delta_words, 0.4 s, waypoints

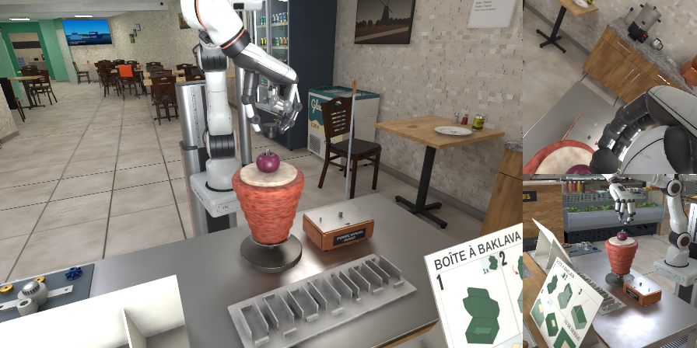R 15 195 735, 0 100 0, 92 0 38, 33, tips 21 38 176, 34 93 178, 9 91 177, -15 61 79, -32 60 72. Camera 571, -2 40 91, 100 4 0

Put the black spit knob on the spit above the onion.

R left 8 down 17 near 8 cw 1 close 15t501516496i499491498m500493497r500500500l501500500
